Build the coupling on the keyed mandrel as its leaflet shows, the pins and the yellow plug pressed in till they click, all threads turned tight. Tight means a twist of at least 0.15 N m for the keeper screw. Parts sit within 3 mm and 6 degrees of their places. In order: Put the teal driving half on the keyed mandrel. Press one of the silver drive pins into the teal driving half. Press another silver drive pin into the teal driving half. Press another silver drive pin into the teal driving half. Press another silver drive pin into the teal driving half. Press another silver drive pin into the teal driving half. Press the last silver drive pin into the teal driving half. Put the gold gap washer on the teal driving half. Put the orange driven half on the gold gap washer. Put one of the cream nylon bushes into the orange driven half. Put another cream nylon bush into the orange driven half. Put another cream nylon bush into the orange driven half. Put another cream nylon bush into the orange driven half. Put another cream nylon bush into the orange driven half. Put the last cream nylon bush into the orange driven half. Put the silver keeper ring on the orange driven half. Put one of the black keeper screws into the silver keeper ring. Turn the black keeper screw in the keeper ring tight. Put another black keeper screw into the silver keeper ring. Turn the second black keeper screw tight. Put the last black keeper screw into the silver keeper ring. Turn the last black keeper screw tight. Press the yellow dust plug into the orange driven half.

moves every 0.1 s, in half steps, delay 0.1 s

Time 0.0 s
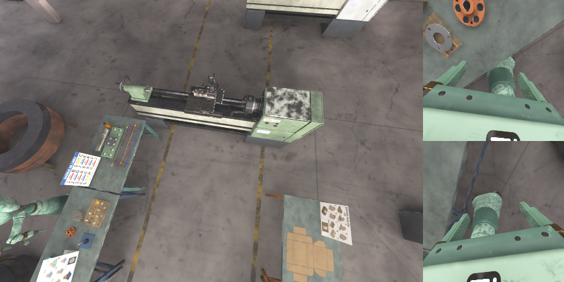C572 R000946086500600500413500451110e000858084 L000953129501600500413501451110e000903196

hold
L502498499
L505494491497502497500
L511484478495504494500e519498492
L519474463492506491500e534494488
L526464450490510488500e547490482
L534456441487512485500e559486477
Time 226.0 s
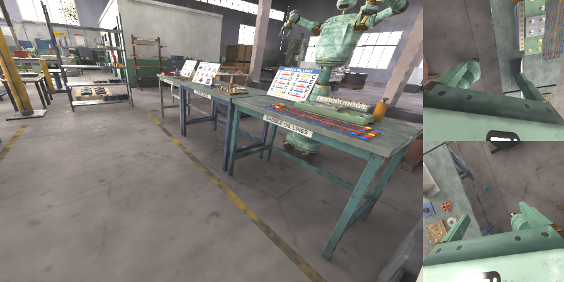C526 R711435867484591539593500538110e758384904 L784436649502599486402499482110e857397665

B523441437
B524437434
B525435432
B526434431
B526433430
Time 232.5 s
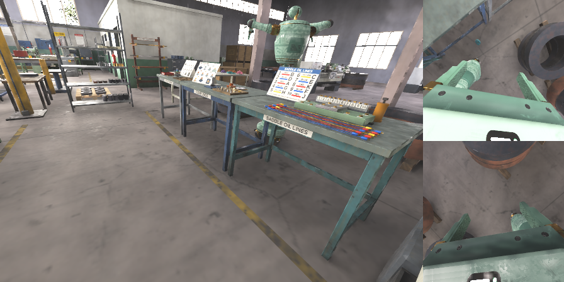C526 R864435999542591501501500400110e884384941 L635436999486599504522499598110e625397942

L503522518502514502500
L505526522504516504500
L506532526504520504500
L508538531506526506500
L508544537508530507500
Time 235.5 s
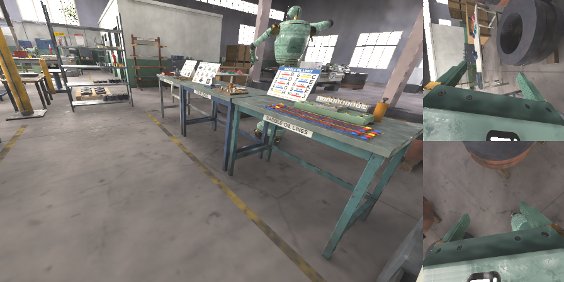C526 R864435999542591501501500400110e884384941 L663522999495537593485592463110e641461942

L543560455502538538500e522538465
L549562453498538534500e526538466
L551566455492538530500e528538468
L549570455484536523500e532536470
L543572455479534517500e532534472
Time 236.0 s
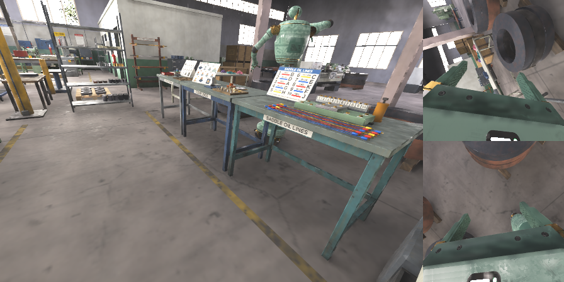C526 R864435999542591501501500400110e884384941 L675540999516541590445579473110e647472933

L533570454473530512500e532530474
L521566451471524508500e532526476
L513562447470520506500e529522478
L510560443470516504500e527520480
L504558440470514504500e525518482
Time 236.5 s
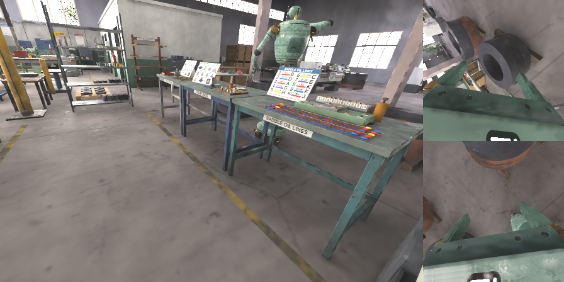C526 R864435999542591501501500400110e884384942 L682559999531566568431565468110e657481925

L500554438470512502500e525516484
L498550436470510500500e523514483
L496546436472508500500e521512483
L496540436472506500500e519512483
L498534438474506498500e517510485
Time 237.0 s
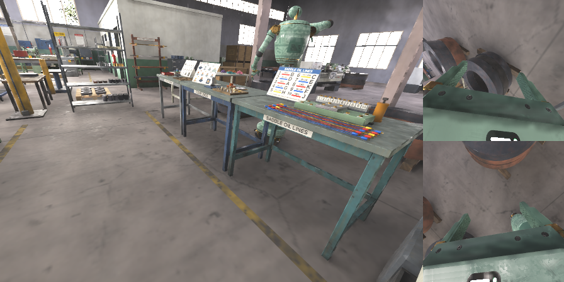C526 R864435999542591501501500400110e884384941 L682572999536580548428556460110e663484921

L498530442478504499500e515506487
L497524450480502499500e513506491
L497520456482502499500e510504493
L498516464486502499500e508504493
L500510472490502499500e506504494
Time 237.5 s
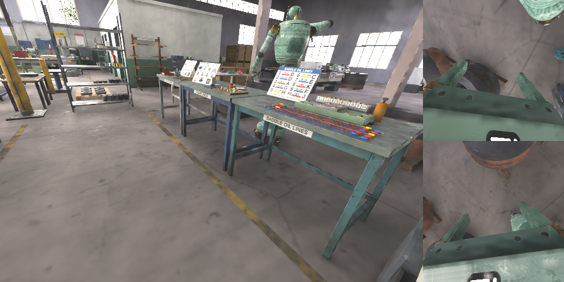C526 R864435999542591501501500400110e884384941 L681578991538587531427549452110e666486918

L499506482492502499500e504502496
L501502492496500500500
L500500498
hold
hold
R481508509506512502500 L500500500
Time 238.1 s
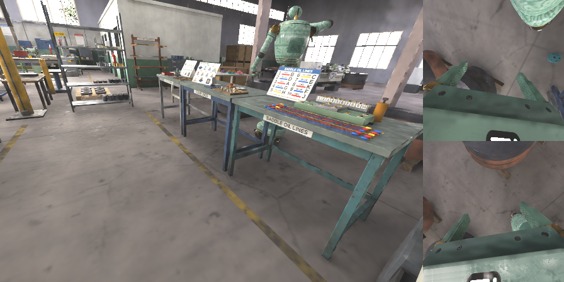C526 R864435999542591501501500400110e884384941 L681580988539588527427547450110e667486917

R463518520514528507500
R440530534519546509500
R423538543523558512500
R413542548525566514500
R411542548527568516500
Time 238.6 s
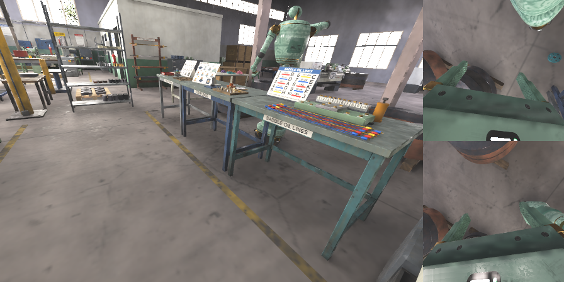C526 R852441999537593500470512405110e879386952 L681580988538588527427547450110e668486917

R411544548527570516500
R411544548523570516500
R411544548521570515500
R411544550519572515500
R411544548517572515500
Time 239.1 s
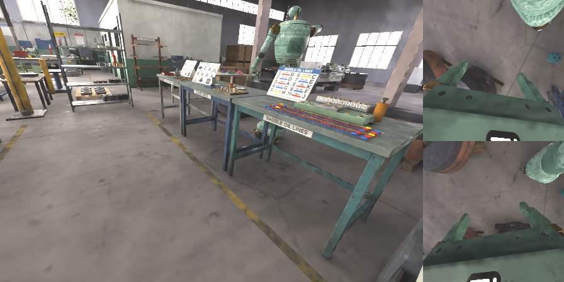C526 R829452999525597500418521447110e868395971 L681580988538588527427547450110e668486917

R411542548517572513500
R411542548515572513500
R409542548513574515500
R409544548511574515500
R411542548509574515500
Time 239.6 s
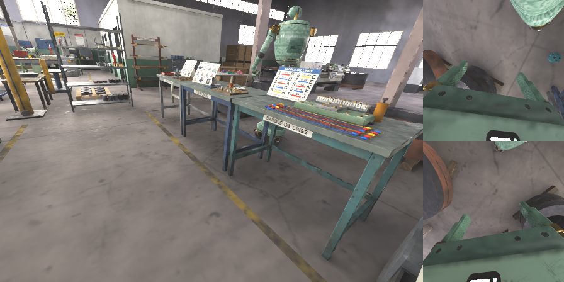C526 R805464999513599499402513513110e851407985 L681580988538588527427547450110e668486917

R413542548507572514500
R417540547505568512500
R434532536503556510500
R452522525504540506500
R475510514504522504500
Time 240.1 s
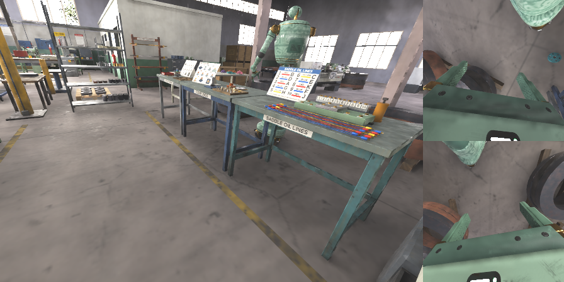C526 R783474999502600499428502569110e831419991 L681580988538588527427547450110e668486917

R492502503502508502500
hold
hold
hold
R500500500
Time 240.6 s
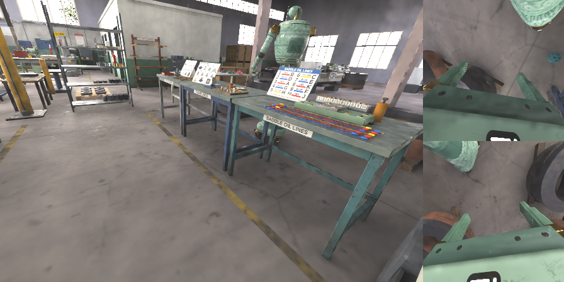C526 R780476999500600500435500576110e827420992 L681580988538588527427547450110e668486917

R500502500 L500502498
R500506500e500506500 L500506498e494504502
R500512500e500512500 L500514500e490510503
R500520500e502518500 L500522500e488518503
R500528500e502524500 L500528500e488526501
R502536500e502532500 L500534500e490534501
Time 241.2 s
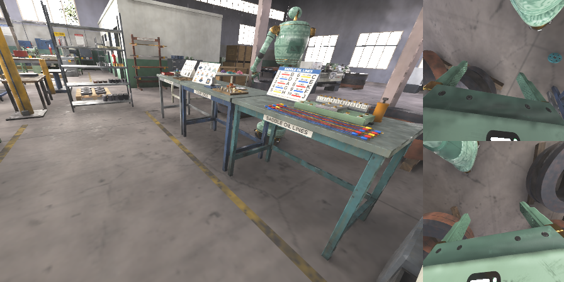C526 R780479999500600500435500576110e827423992 L681583987538588527427547450110e666488917

R500542500e502538500 L500542500e492538505
R500548500e502542500 L500548500e495540510
R500550500e502542500 L500550500e497540510
R500546498e502542500 L500546498e496540506
R500540498e502540502 L500540500e494538502
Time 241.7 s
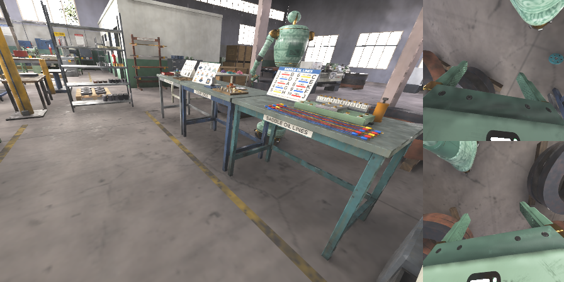C526 R780491999500600500435500576110e827433992 L681595988539588527427547450110e664498919

R500540498e502538502 L500538498e494538502
R500540500e502538502 L500540500e496538504
R500538500e502538502 L500540500e496538502
R500540500e502538502 L500540500e496540502
R500540500e504538502 L500540498e494538500
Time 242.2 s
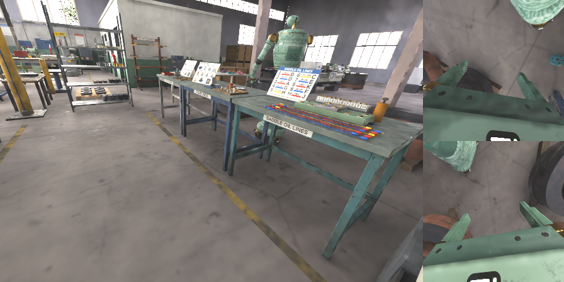C526 R780502999500600500435500576110e828444993 L681606988539588527427547450110e663509920

R500538498e504538502 L500538498e494538500
R500538498e504538502 L500536500e494538500
R500542500e504540502 L500542498e496540502
R500542500e504540504 L500542500e496540502
R500542500e504542504 L498544500e496540504
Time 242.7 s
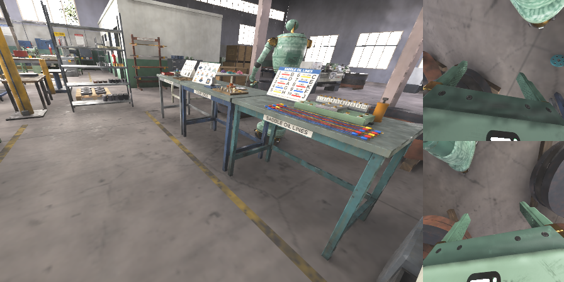C526 R780515999500600500435500576110e829456994 L681619987539588527427547450110e662522920

R500540500e504540504 L498540500e496540502
R500540498e504540504 L500538498e494540500
R502538498e506540504 L500538498e494538500
R502542500e506540504 L500542498e496540504
R500540500e504540506 L502540500e496540504
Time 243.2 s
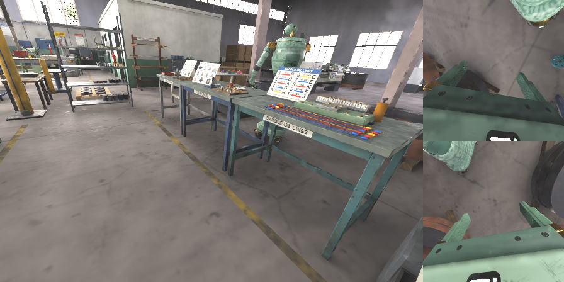C526 R780526999500600500435500576110e830467995 L681630987539588527427547450110e660532921

R500542498e504540506 L500542500e496540504
R500538498e506538506 L500540500e494538502
R500540500e506540506 L500540498e494540502
R500540500e504540506 L500538498e494540502
R500540498e506540506 L500538500e494538502
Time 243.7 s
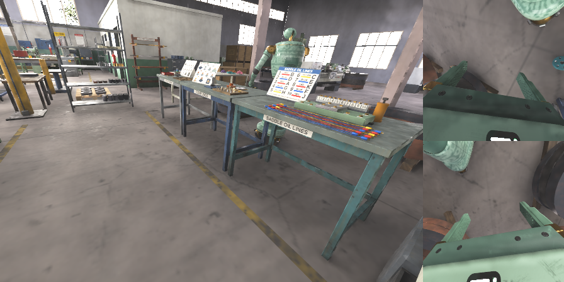C526 R780536999500600500435500576110e831476996 L681640987539588527427547450110e659541921

R500540498e506540506 L500540500e496538504
R500540500e506540506 L500540500e496538504
R502538500e505538508 L500538500e494538502
R500538500e507538508 L500538500e494538502
R500538498e507540508 L500540498e494538504
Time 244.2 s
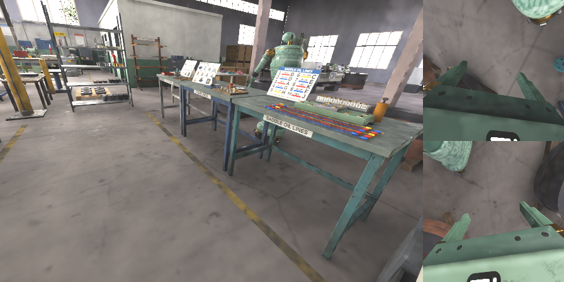C526 R780547999500600500435500576110e833487998 L681651987539588527427547450110e658551922

R500538498e507540508 L500540500e494538504
R500536500e507536508 L500536500e490536501
R500530500e507532508 L500528500e484532499
R500520500e507524508 L500520500e486526499
R500512498e506514504 L500514500e492516501
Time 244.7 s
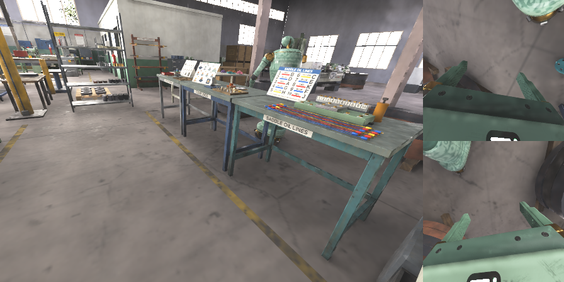C526 R780557999500600500435500576110e835497999 L681660987539588527427547450110e655561922

Le496506504
hold
hold
hold
L500500500
hold
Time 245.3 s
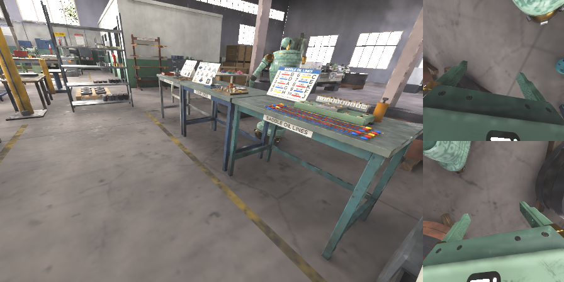C526 R780558999500600500435500576110e835498999 L681662987539588527427547450110e654563922

R500504498 L500504500
R500510500e502510502 L500510498e498508504
R500518500e504518504 L500518498e494516504
R500526500e506526506 L500526498e492524503
R502534500e507532508 L500532500e494530504
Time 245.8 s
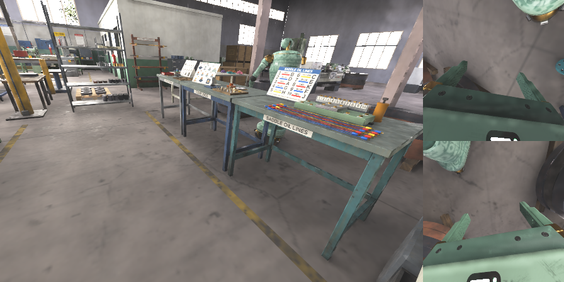C526 R780561999500600500435500576110e836500999 L681665987539588527427547450110e653564923

R502540500e507540510 L500540500e496536506
R500546500e507544510 L500546500e497540508
R500554500e505548512 L500552498e501544510
R500552500e507548512 L500550498498500500500e501542508
R500542500e507544512 L500544498e498540506
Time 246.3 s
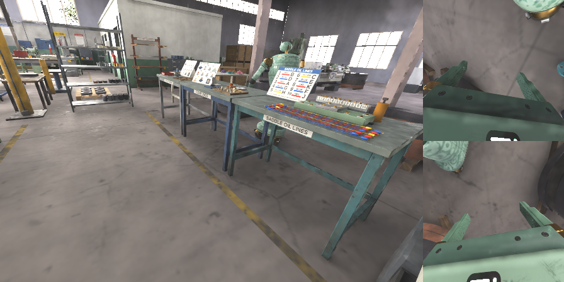C526 R780574999500600500435500576110e838511999 L681678987539588526427547450110e653574925

R500538498e507542512 L500540498e494538504
R500540498498500500500e507542512 L500540498e494538502
R502542500e507544512 L500542498e496538502
R502544500e507546512 L500542498e496540504
R500544500e509546513 L500542500e498540506
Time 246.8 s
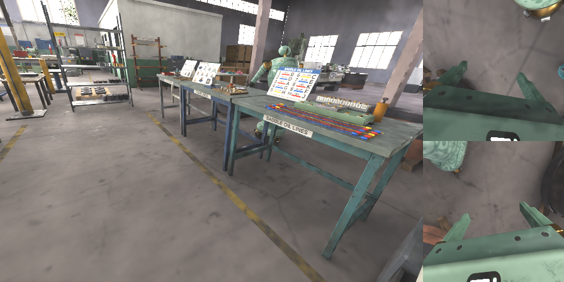C526 R780586999500600499435501576110e840523999 L681689987539589526427546449110e652585926

R500542500e507544514 L498542500e496538504
R500538500e509542515 L500538500e494538504
R500542500e509546515 L500542498e496538504
R500542498e509546515 L500542498e498538504
R500540498e509544515 L500540500e496538504
